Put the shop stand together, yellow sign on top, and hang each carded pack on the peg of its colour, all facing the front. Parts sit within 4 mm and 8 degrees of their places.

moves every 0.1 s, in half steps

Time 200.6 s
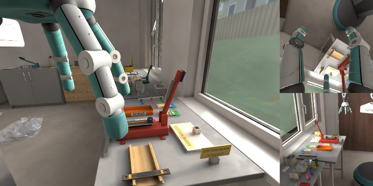C519 R474516287500600500526500597158t500410647i585472647m553573647r447573647l415472647e411376306

R499498499
B501504500
B502513500
B504527500
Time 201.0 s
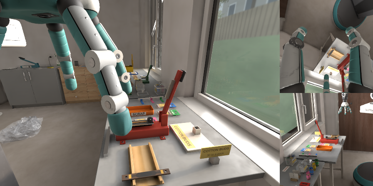C519 R476516289500600500526500597158t500410647i585472647m553573647r447573647l415472647e412376308

B507540500
B509550500
B510557500
B510561500
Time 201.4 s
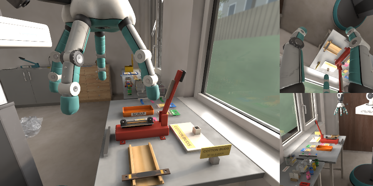C519 R485516310500600500526500597158t500410647i585472647m553573647r447573647l415472647e420376327

B510561500
B510559501
B509554501
B508546500
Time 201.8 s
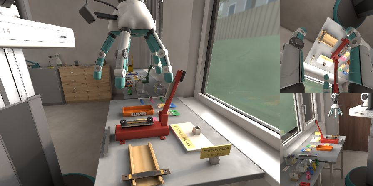C519 R496516334500600500526500597158t500410647i585472647m553573647r447573647l415472647e431376351

B506535500
B504523500
B501510500
hold
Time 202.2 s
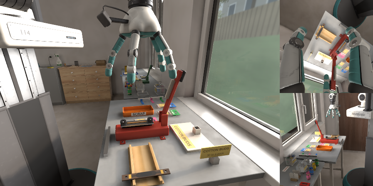C519 R499516342500600500526500597158t500410647i585472647m553573647r447573647l415472647e436376361

hold
hold
hold
hold
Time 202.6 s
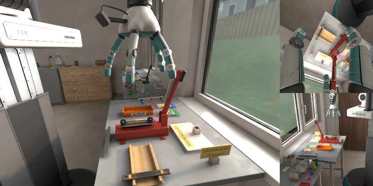C519 R499516341500600500526500597158t500410647i585472647m553573647r447573647l415472647e436376360

hold
R496498499
hold
hold
hold
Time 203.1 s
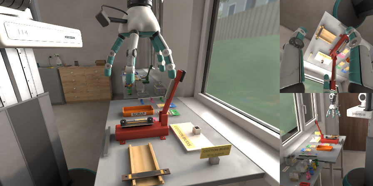C519 R499516341500600500526500597158t500410647i585472647m553573647r447573647l415472647e436376361

R499504499
R499512499e500516500
R497524500e499528501
R497534500e497538500
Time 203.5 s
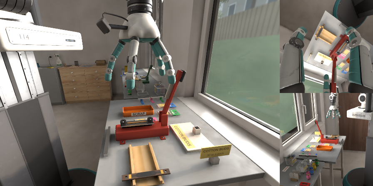C519 R499520341500600500526500597158t500410647i585472647m553573647r447573647l415472647e436379361

R499542499e501542499
R497550497e507548498
R497550497e506546497
R497546500e504544498
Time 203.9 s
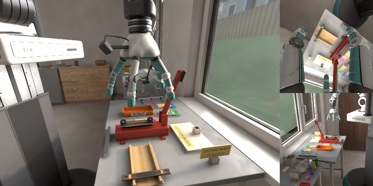C519 R499531341500600500526500597158t500410647i585472647m553573647r447573647l415472647e437389360

R497538500e500540500
R497538500e500540500
R497536497e500540500
R499538499e500540500
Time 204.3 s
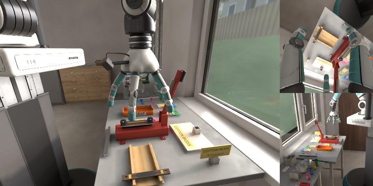C519 R499539341500600500526500597158t500410647i585472647m553573647r447573647l415472647e437398360

R499538499e500540500
R497540500e500542500
R497540500e500542500
R497540500e500542500
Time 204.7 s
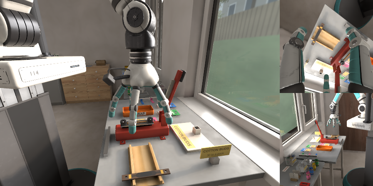C519 R499549341500600500526500597158t500410647i585472647m553573647r447573647l415472647e437407360

R499538499e500542500
R499540499e500542500
R499540499e500542500
R496540499e500542500
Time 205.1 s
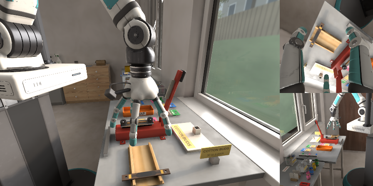C519 R499558341500600500526500597158t500410647i585472647m553573647r447573647l415472647e437416360

R496538499e500540500
R499536499e500540500
R499530499e496538502
R499520499e492530503
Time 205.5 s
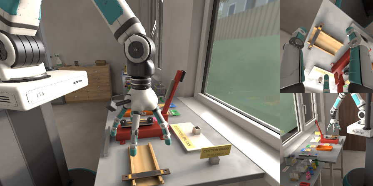C519 R499565341500600500526500597158t500410647i585472647m553573647r447573647l415472647e436424360

hold
hold
hold
hold
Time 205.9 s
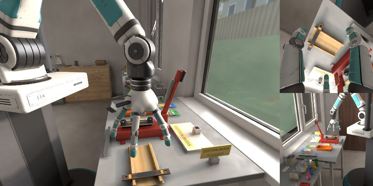C519 R499565341500600500526500597158t500410647i585472647m553573647r447573647l415472647e435426361

hold
R492500514t500501500i499500500m499499500r501499500l501500500
R483502533500498500500t500504500i496501500m497496500r503496500l504501500
R472502556499496499500t500508500i493502500m496494500r504494500l507502500
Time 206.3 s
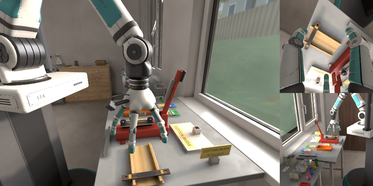C519 R497566346500600500525500597157t500413647i583473647m551570647r449570647l417473647e435425362

R463502572499496499500t500510500i491503500m495492500r505492500l509503500
R456502588499496501500t500510500i490503500m494492500r506492500l510503500
R452504595499494501500t500508500i490504500m494492500r506492500l510504500
R454502599500494500500t500506500i490504500m494492500r506492500l510504500
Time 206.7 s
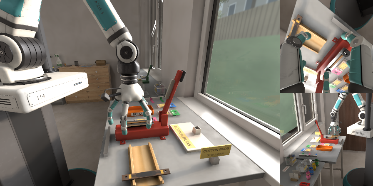C519 R488567365500600498521502598132t500425647i570477647m544560647r456560647l430477647e430422370

R455500601501494499500t500505500i490504500m494491500r506491500l510504500
R455500601501494499500t500506500i490503500m494491500r506491500l510503500
R454502599501494499500t500507500i490503500m494491500r506491500l510503500
R454504599501494499500t500508500i489503500m493491500r507491500l511503500
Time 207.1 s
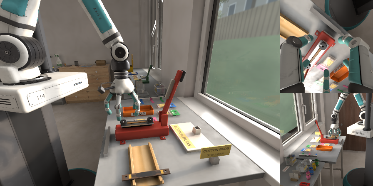C519 R479567387501600497517502599110t500433647i558481647m536549647r464549647l442481647e424419378

R458510598501494499500t500508500i489503500m493491500r507491500l511503500
R478528589501496499500t500508500i489503500m493491500r507491500l511503500
R501548572500498500500t500508500i489504500m493491500r507491500l511504500
R523562540499500501500t500508500i489504500m493491500r507491500l511504500
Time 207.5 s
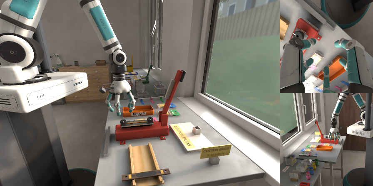C519 R476575405502600496514504599085t500443647i545485647m528539647r472539647l455485647e427422388

R533566512499502501500t500509500i489504500m493490500r507490500l511504500
R523554496t500510500i489504500m493490500r507490500l511504500
R508536497t500511500i489504500m493490500r507490500l511504500
R501516499t500511499i489504499m493490499r507490499l511504499
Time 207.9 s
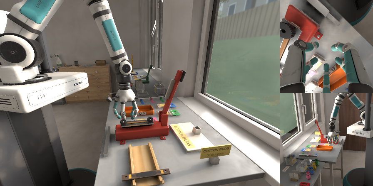C519 R480585405501600496515504599058t500456647i532490647m520527647r480527647l468490647e440430393

R499504499500500500500t500511499i494502499m496495499r504495499l506502499
Rt500511500i494502500m497495500r504495500l506502500
Rt500511500i496501500l504501500
Rt500502500i496501499m497497499r502497499l504501499
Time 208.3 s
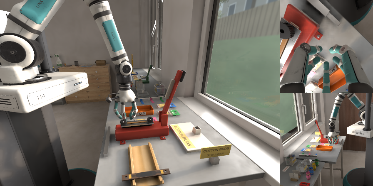C519 R480586405501600495515504599040t500469647i526492647m516522647r484522647l474492647e441430393

Rt500511496i482505492m489485492r511485492l518505492
Rt500502500i499500500m499500500r500500499l501500500
Rt500503501i503499502r498503502l497499502
Rt500501499i501500500m500501500r499501500l499500500
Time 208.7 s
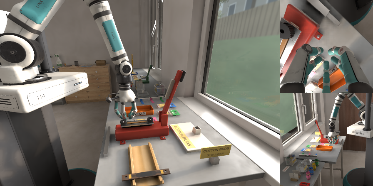C519 R480586405501600495515504599033t500473646i522493646m513519646r486519646l478493646e440430393

Rt500501500i504499501m503503501r497503501l496499501
Ri503499501r498502501l497499501
hold
Rt500500501
hold
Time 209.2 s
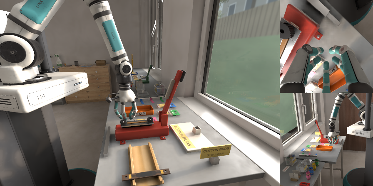C519 R480586405501600495515504599035t500474647i524492646m515521646r485520646l476492646e440430393

hold
hold
R497496497
hold
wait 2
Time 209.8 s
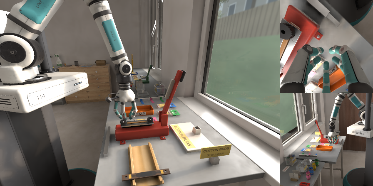C519 R480585405501600496515504599035t500474647i524492646m515521646r485520646l476492646e440430393

R500512500503502500500
R501524501506504500500
R500528500
R500526500
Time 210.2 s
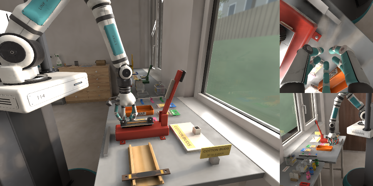C519 R480590405500600498517502599035t500474647i524492646m515521646r485520646l476492646e444433393

R503524500
R504520501
R514510502
R524502503
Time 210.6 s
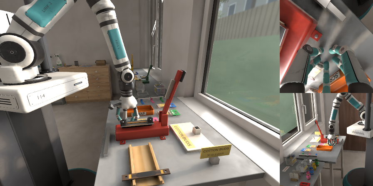C519 R483594406501600498517502599035t500474647i524492646m515521646r485520646l476492646e448436395

R531498505
R531498505
R531498507
R530498506
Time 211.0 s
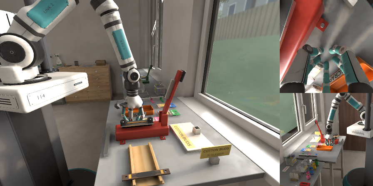C519 R490594408500600498517502599035t500474647i524492646m515521646r485520646l476492646e450438395

R531498505
R533498503
R530498503
R530498503
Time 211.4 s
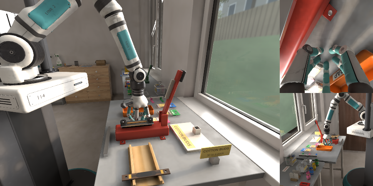C519 R497594409501600498517502599035t500474647i524492646m515521646r485520646l476492646e452441395

R531498505
R531498505
R528498502
R521498501
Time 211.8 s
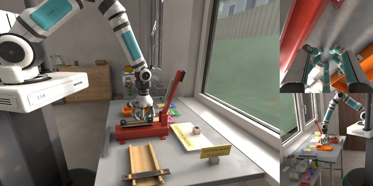C519 R504594409501600498517502599035t500474647i524492646m515521646r485520646l476492646e455443395

R511498500
R503498500
hold
hold
R490488499
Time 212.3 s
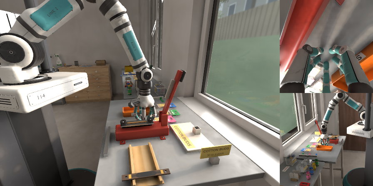C519 R505594410501600498517502599035t500474647i524492646m515521646r485520646l476492646e455444395

R483474498501502501500
R479452499501500501500
R477434498500498500500
R474420490500492500500
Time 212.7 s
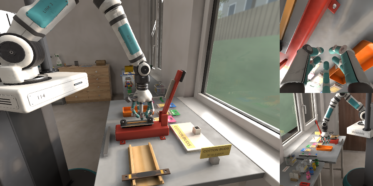C519 R501585410500600498517502599035t500474647i524492646m515521646r485520646l476492646e449437393

R471416476501488501500
R472422468501486501500
R475434471501486501500
R481452479501490501500
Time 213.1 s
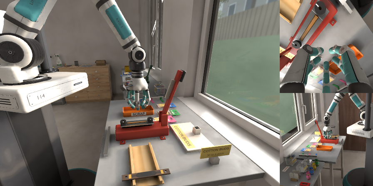C519 R496569404500600499507500600035t500474647i524492646m515521646r485520646l476492646e435426387

R488470486501494501500
R494486495
hold
R499498499
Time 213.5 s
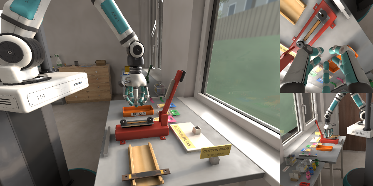C519 R494565403500600500504500600035t500474647i524492646m515521646r485520646l476492646e432424385

hold
hold
hold
Rt500497501i505498502m502503501r498503501l495498502
Rt500482505i523492506m511515505r489515505l480494505
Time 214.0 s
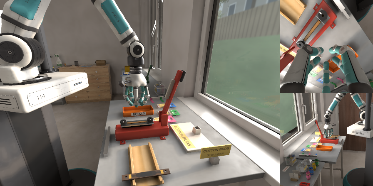C519 R494565403499600500504500600039t500472647i527491648m516522647r484522647l473491648e432424385

Rt500461506i559481500m524534506r476534506l441481500
Rt500450501i576475485m531543501r469543501l423475485
Rt500457495i563480478m526537495r473537495l436479479
Rt500472494m516523494r483523494
